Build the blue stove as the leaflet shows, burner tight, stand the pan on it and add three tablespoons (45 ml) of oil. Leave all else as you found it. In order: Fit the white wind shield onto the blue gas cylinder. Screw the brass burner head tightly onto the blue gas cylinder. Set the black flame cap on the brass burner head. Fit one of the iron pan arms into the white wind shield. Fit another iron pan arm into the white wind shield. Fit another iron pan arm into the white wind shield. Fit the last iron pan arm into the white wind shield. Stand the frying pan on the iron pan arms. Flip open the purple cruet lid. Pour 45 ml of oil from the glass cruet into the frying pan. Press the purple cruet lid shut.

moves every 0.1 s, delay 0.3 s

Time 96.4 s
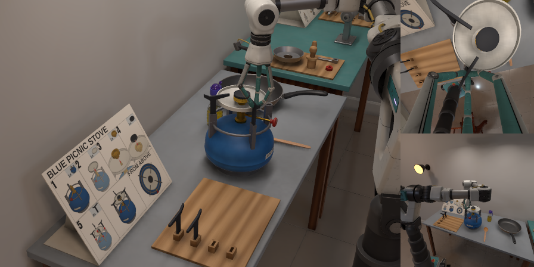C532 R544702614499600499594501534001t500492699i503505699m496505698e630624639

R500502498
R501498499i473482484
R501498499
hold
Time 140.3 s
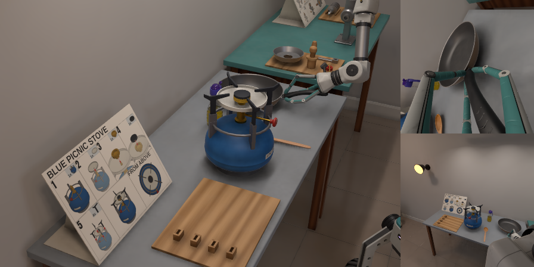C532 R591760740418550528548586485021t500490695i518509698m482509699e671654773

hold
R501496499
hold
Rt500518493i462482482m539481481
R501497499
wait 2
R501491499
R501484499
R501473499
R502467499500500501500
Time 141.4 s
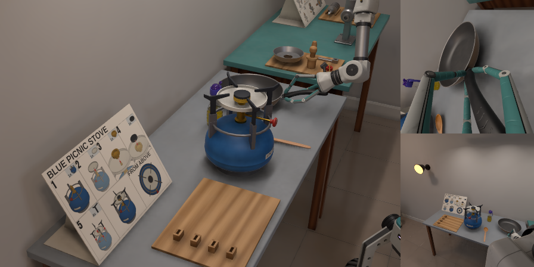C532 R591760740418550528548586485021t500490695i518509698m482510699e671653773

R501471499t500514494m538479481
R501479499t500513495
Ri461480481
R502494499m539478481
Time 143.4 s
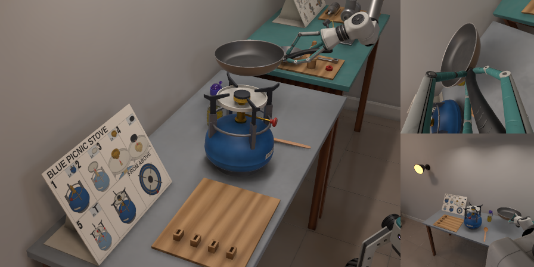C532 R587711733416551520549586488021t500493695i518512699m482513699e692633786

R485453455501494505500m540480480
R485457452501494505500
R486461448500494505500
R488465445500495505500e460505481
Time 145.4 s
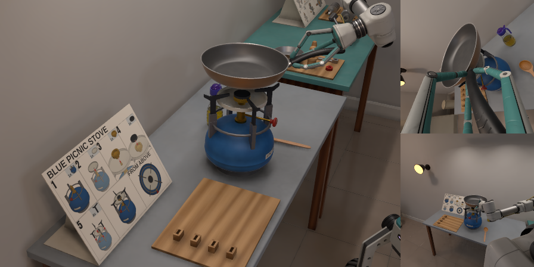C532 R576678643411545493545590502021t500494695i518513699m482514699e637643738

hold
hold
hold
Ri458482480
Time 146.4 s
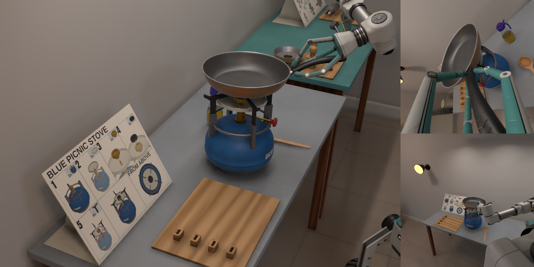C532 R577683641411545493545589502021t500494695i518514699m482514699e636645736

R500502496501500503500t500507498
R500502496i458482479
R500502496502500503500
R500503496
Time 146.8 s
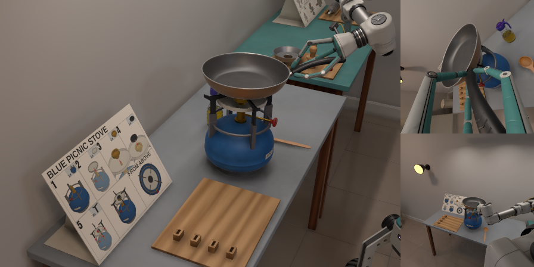C532 R576684641411545493545589502021t500494695i518514699m482514699e636646736

R501503498
R501503499
R502503499
R502502499
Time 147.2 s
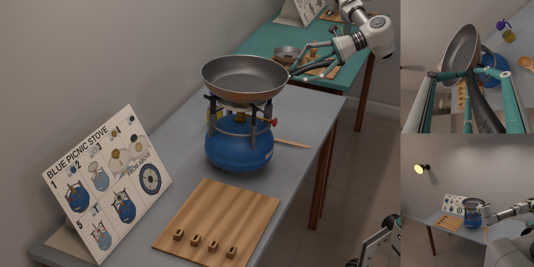C532 R575686640411545493545589504021t500494696i518514699m482514699e635646734

R502502499
R502502499t500506498m543481479
hold
hold
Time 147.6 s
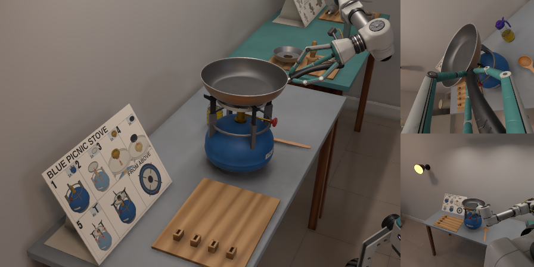C532 R575688640411545494545589504021t500494696i518514699m482514699e635647734

hold
hold
R502499499500500499500t500503499i477491492m523490492
Rt500501500i500500501m500500501
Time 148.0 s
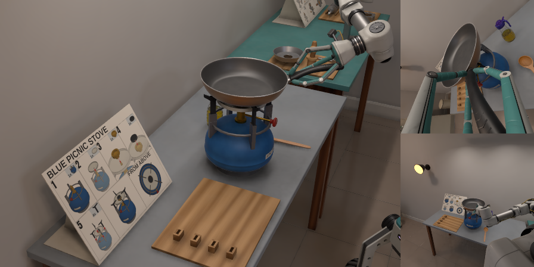C532 R575689640411545493545589504021t500493696i518513698m482514699e635648734

Rt500499500i501501500m499501500
Rt500499500i501501500m499501500
Rt500498500i501501499m499501499
Rt500497500i501501500m499501500
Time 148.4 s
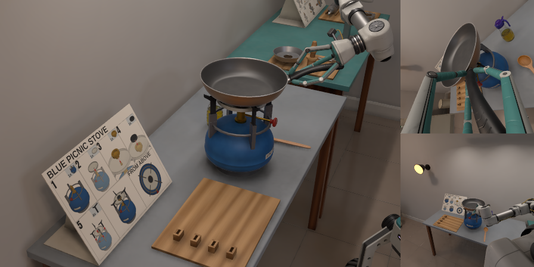C532 R575689640412546493546589504024t500492696i520513699m481514700e635648734

Rt500484502i507504500m493503500
Rt500481502i510504500m491503500
Rt500484502i507503500m493502500
Rt500492501i502500500m498499500
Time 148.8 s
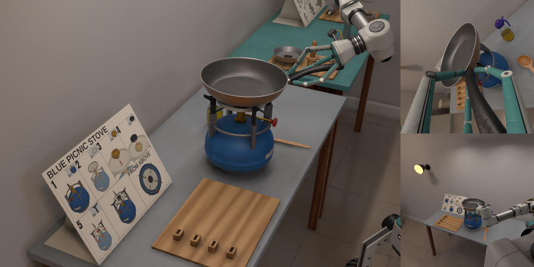C532 R575689640411546493546589504029t500489697i522515699m479515699e635648734

Ri498498501
hold
R501495499i499499500
R501488499
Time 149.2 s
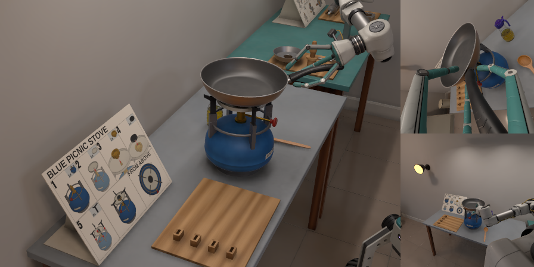C532 R575689640411546493546589504053t500469699i529518699m471517700e635648734

R501476499t500504501i495497500m504498500
R502465500t500504500i496497500
R498462505500501500500t500505500i496497500m504498500
R491466513499501497500t500505500i495497500m504497500
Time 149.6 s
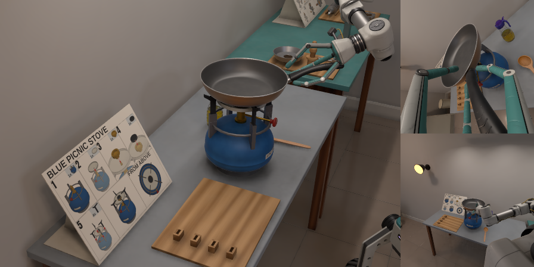C532 R575687640411546493546589504051t500469699i528516699m472516700e635647734

R479476526498502493500t500505500m504497500e512477529
R466482541496502488500t500505500i495498500m504498500
R456487554495503484500t500505500i495498500m504498500
R451491561494504481500t500505500i496497500m504498500
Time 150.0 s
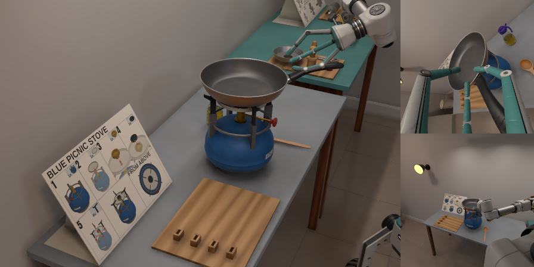C532 R573676642412547494547588503037t500476700i521512700m477513699e635642736

R449496563493504479500t500505500i496497500m504498500
R448501563492504478500t500505500i496497500m504498500
R449507562491504477500t500505500i496498500m504498500
R449512562490505477500t500505500i496498500m504498500
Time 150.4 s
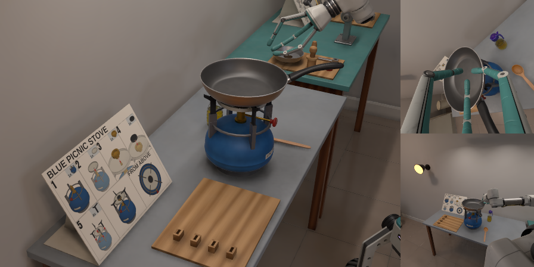C532 R559674660422563494563577496025t500482699i516509700m482510699e642634749

R451520560490505477500t500505500i496498500m504498500e495493494
R452528557491504478500t500505500i496498500m504497500e488495484
R457537552491504479500t500505500i496498500m504497500
R462545546492504480500t500505500i496497500m504497500
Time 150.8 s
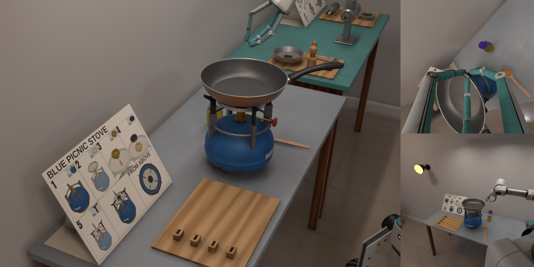C532 R541678682442581490581556486013t500489699i511506700m487508699e647630755

R469551538492504482500t500505500i496497500m504498500
R478554527493503486500i495497500m504498500
R485555520494503488500m505498500
R492552513496503492500t500503499i497498498m502499499
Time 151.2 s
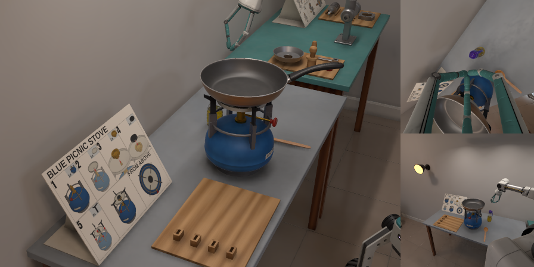C532 R527692699464592483592532477001t500495700i506504700m492504699e641629747

R497546507t500507497i492495496m506496497
R501534502m506496497
R502517501501500500500t500506498
Ri493495497
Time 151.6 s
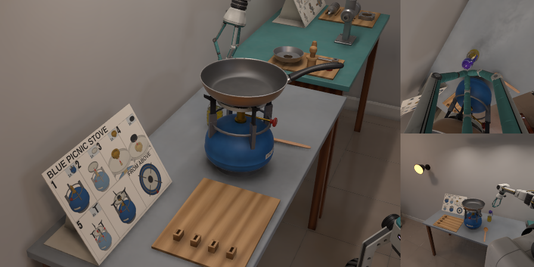C532 R522711705477594476595516472000t500495700i505504700m494504700e633636731

hold
hold
hold
hold
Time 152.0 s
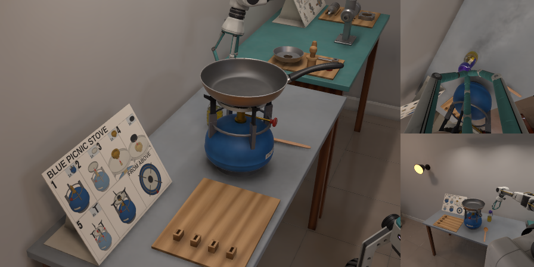C532 R522718706478595477595516472000t500496700i505504700m494504700e631640726

R504498499t500505498
R505498499i493496497
hold
hold
Ri494496497
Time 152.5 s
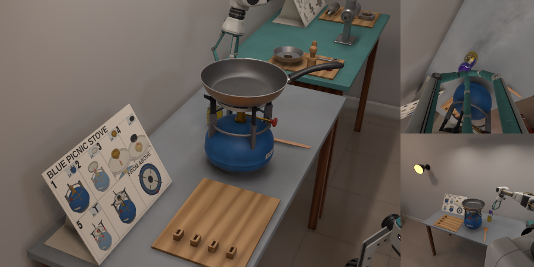C532 R522718706477595477595516472000t500496700i505504700m494504700e631640726

hold
hold
R502505499500498500500
R500512498500496500500t500504498
R501515498
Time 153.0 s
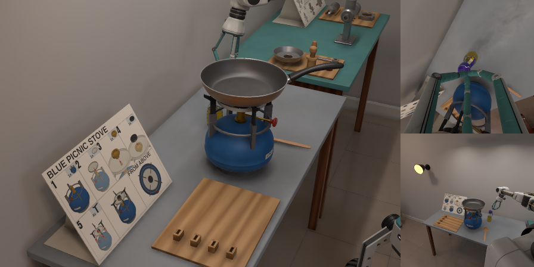C532 R522718706477595477595516472000t500496700i505504700m494504700e632640727

R502514498m506497498
R504510499
R504507499
R504506499
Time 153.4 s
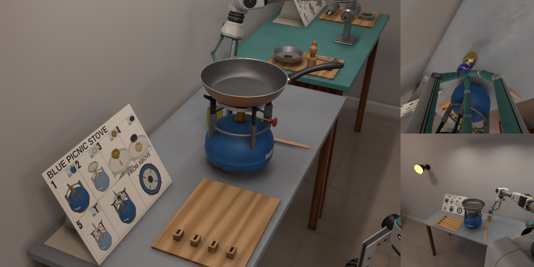C532 R521723706479595476596515476000t500496699i505504700m494504700e630641722

R504505499i494497498
hold
hold
hold
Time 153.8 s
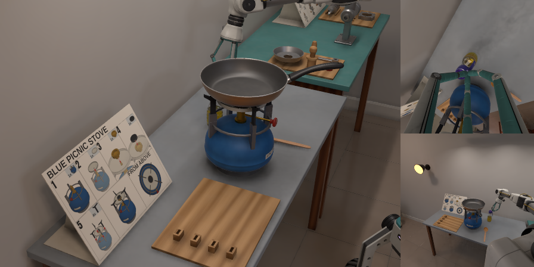C532 R521725706478595476596516476000t500496699i505504700m495504699e629643720

hold
hold
hold
hold
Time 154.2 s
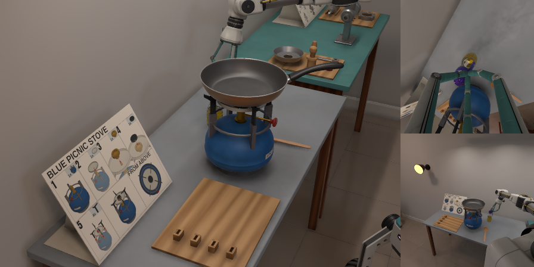C532 R521727706478595476596516475000t500496699i505504700m495504700e629644719

R505498498
R506498498
hold
hold
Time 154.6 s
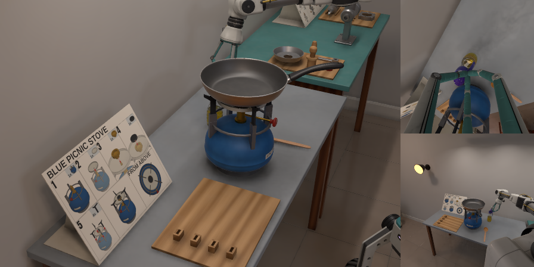C532 R521727706478595476596516476000t500496699i505504700m495504700e629644719

hold
hold
R505499500
R507502502
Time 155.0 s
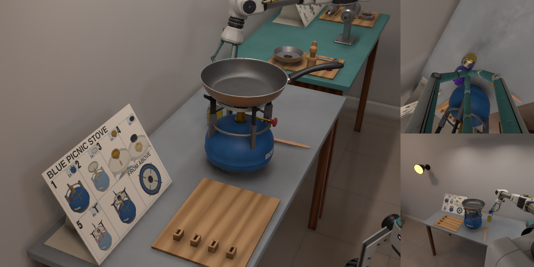C532 R522727706478595476596516475000t500496699i505504700m495504700e630644721

R508504503
R509505504
R509504504m505497498e503501508
R509505505t500513494i483490491m517490492
R510498506t500523489i471483483m528483484
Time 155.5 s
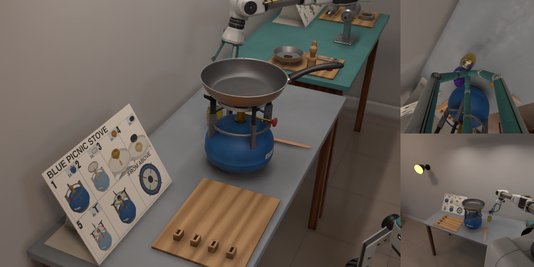C532 R522728707478595476596516476000t500496699i505504700m495504699e631644723

R512493508501500501500t500526487i467480480m532481481
R516491505503500504500t500507495i485490491m515491491
R519495501506500507500t500473503i522511502m479511502
R523501492510500512500t500451503i538520503m463521503
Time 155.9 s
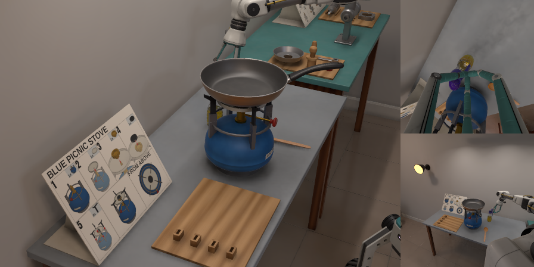C532 R525730709478595476596516475000t500498698i503504699m495503699e632644728

R525507484514500515500t500455503i547527502m454527502
R525511477516500518500t500468499i532518499m469518499
R523513475516500519500i515508498
R520515475516500519500t500493499
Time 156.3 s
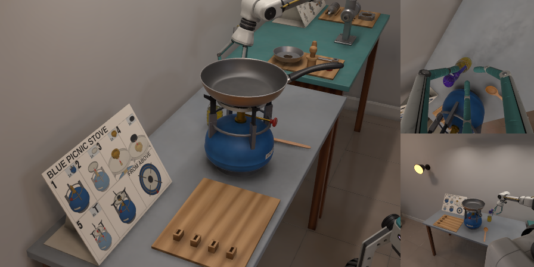C532 R530729710469594485594527477062t500459701i531518702m469518702e639643743

R517516477516499520500
R514517477517499520500
R511517478517499520500
R508518478517500520500
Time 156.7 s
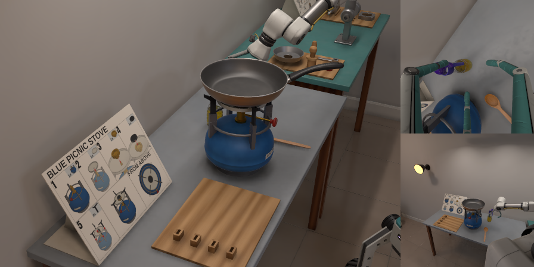C532 R536733704450586503585550485109t500439700i553530700m447530700e646646752

R506519480517500520500
R504521481517500520500
R502522482517500520500e492533466
R498523484517500520500
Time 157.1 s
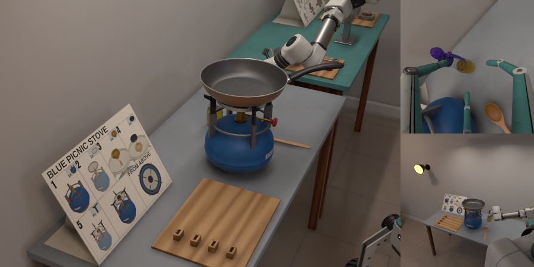C532 R538739697431570518571570497109t500439700i553530700m447530700e646655748

R494523485517500520500
R488523488517500520500
R485523491517500519500
R484519495515500516500
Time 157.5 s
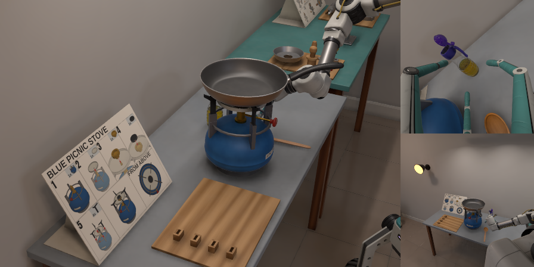C532 R537746693418548531553584513110t500439700i553530700m447530700e643666737

R485512499511500512500
R490505501507500508500
hold
hold
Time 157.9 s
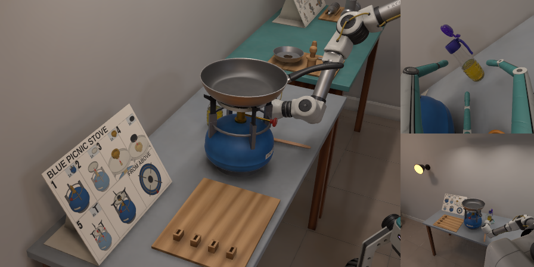C532 R531752690410523537535589529110t500439700i553530700m447530700e643679720

hold
hold
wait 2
R500498500
R498499500
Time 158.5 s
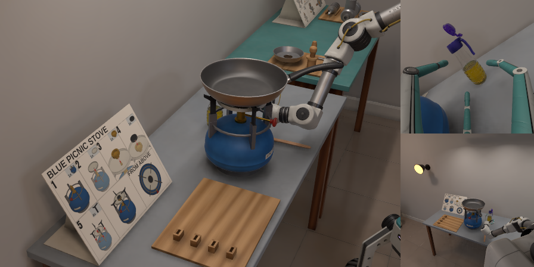C532 R529753691409517538530589533110t500439700i553530700m447530700e643683714

hold
hold
hold
R502498500
hold
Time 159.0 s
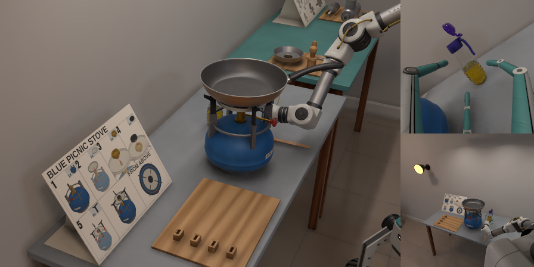C532 R528753691409517538530589533110t500439700i553530700m447530700e643683713

R499498501
R494499502
R487500505500501500500
R479501509
R475500510500501499500
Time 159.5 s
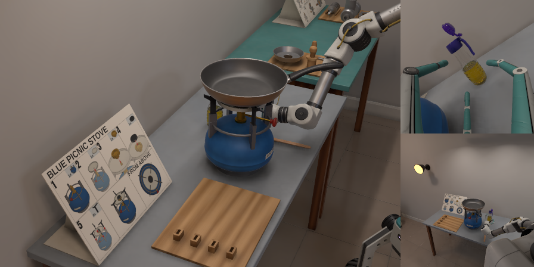C532 R528753691409517538530589533110t500439700i553530700m447530700e643683713

R477499511
R482498508
R487498506
R492498503
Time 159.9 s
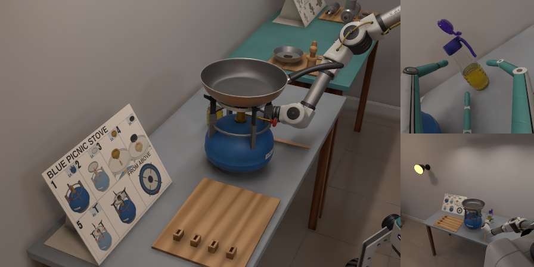C532 R520754694410517539531589533110t500439700i553530700m447530700e643684709

hold
R500498501
hold
Rt500504500i496498500m503498500
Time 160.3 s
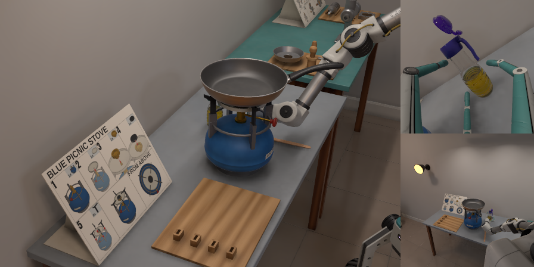C532 R516754696410518539532589533110t500439700i553530700m447530700e643685704

Rt500510500i491495500m508495500
Rt500512500i490494500m510494500
Rt500512500i490494500m510494500
Rt500510500i491495500m510495500
Rt500507499i491495499m509495499
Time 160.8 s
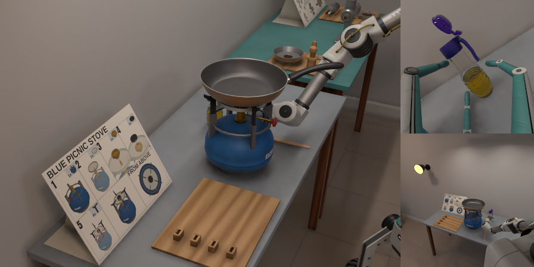C532 R515754697410518539532589533101t500444700i549528700m450528700e643685704

Rt500501500i499500500m501500500
Rt500503500i496498500m504498500
Rt500512498i485491497m515492497
Rt500523495i471484493m529484493
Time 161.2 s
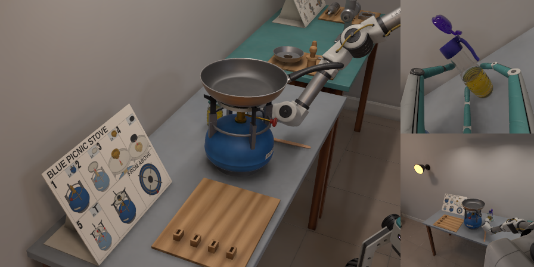C532 R515754697410518539532589533073t500458699i537521699m463521700e643685704

Rt500529492i459477487m540478487
hold
Ri458477486m534489489
Ri458475485m531494490
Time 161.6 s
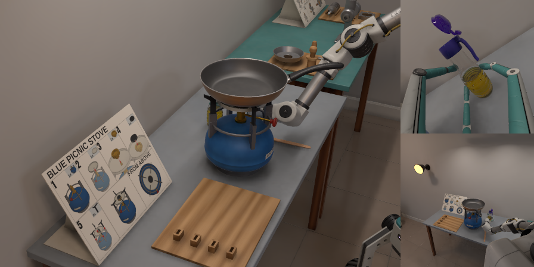C532 R515754697410518539532589533060t500468697i536519699m467516698e643685704

Rt500518495
Rm532495490
hold
Ri459474485m532496490
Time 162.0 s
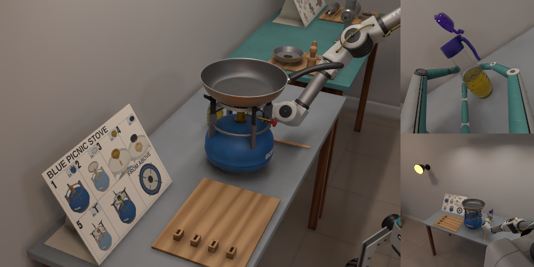C532 R515754696410518539532589533052t500473696i536520699m472507697e643685704

R501496500m533497491
R501492500
R501488500i460475486
hold
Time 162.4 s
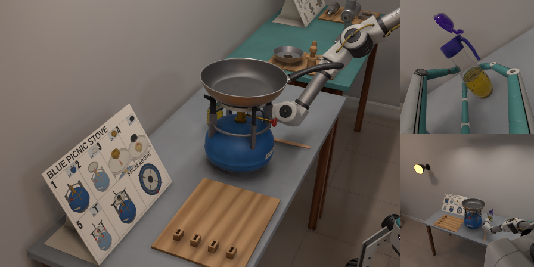C532 R515754696410518539532589533052t500473696i536519699m472508697e643685704

Rt500516496m533496490
R502494498
hold
hold
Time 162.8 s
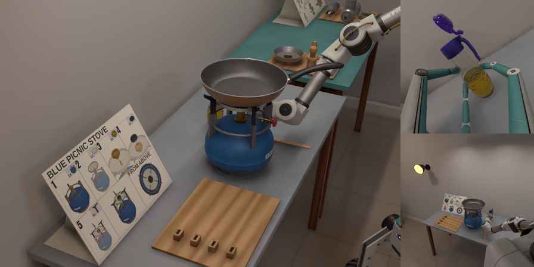C532 R515752697410518539532589533051t500474696i537520699m473510697e643684706

R502497500
hold
R502497500
R502493499
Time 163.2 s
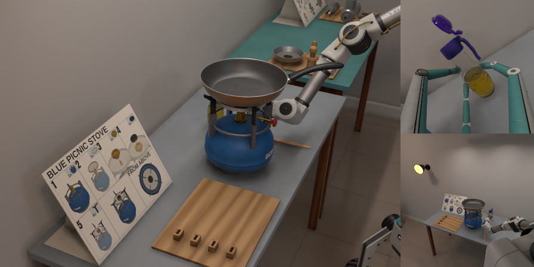C532 R515751696410518539532589532051t500475696i538520699m474512697e642683707

R502487499t501514496m532495490
R501475500500498500500
R502463501500495500500e491473534
R502451502501491500500e492462548
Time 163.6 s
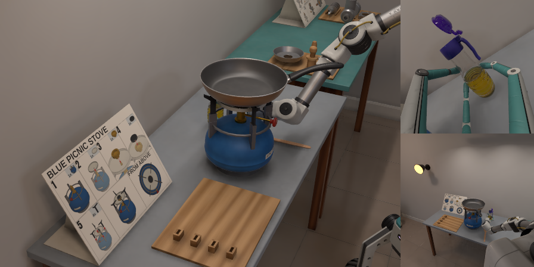C532 R515751696410518539532589532051t500475696i538520699m474512697e642683707

R503443503503487499500e495456556
R504439503505483498500t501514497i457475486m531495491e500454560
R504438502507481497500e505453558
R504438501510480497500e507453552
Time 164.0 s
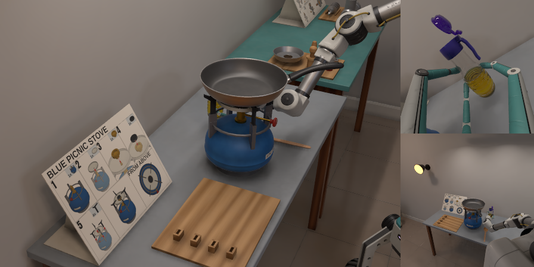C532 R515741696408518535530589534052t500475696i539519699m474512697e640675717

R504441500514480497500t501513497i456475485m530496491
R505444498517481497500
R506449497519483497500
R507453495520484497500
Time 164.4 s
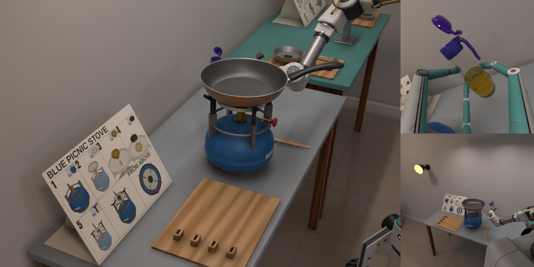C532 R515721696403519517525585546052t500475696i539520699m474512698e641659738

R508457493521485498500
R510460491522486499500
R511463490523487500500t501513497i456475485m530497492
R512466488523488501500t501513497
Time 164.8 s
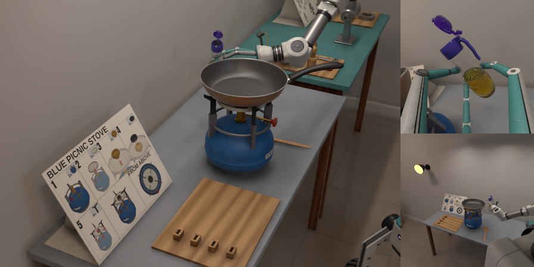C532 R517704695402521500516572567052t500475696i538520699m474512698e645646750

R513469486523488502500t501513497m529497492
R515471484523489503500t501512496
R516473483523489504500t501512496i456474484e506490508
R518475481524490504500t501512497m530498492
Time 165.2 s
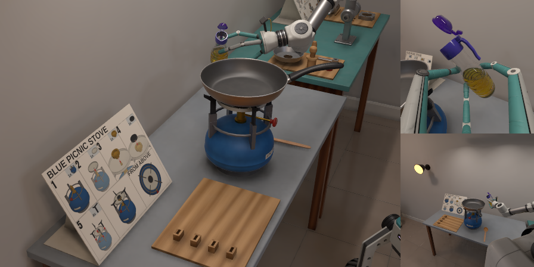C532 R520692691403524490504552585052t500475696i538520699m474512698e648637756

R519476480524490505500t501512497
R520477476523491505500t501512497m529498492
R520480474521492506500t501512497i456475484
R518486474515494504500t501512497i455475484
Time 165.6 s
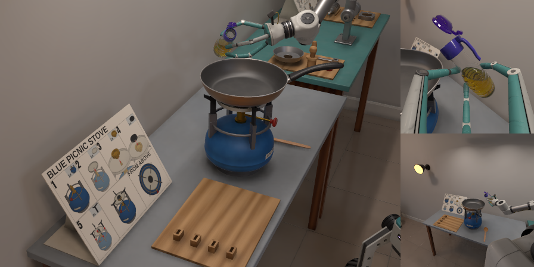C532 R525684685404523484491527596052t500475696i538520699m473512698e650632759

R514492477t501512497m529499492
R509496484503499501500t501512497
Rt500524493i451473484m537482486
hold
